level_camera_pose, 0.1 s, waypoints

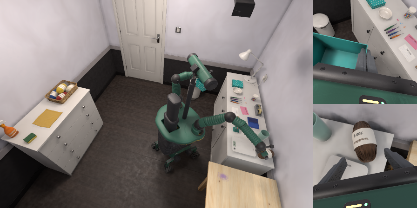R 980 1344 587, 55 82 13, 22 0 -98, 104. L 640 1165 1345, 54 76 35, 54 0 -84, 1. Base. Camera 1447, 0 75 66, 100 0 0
R745836397555582513522500402104 L660791586554576535554500416001 B500500500

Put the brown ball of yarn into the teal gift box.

R752846398556582512520500402104 L660791586554576535553500416000 B500499500
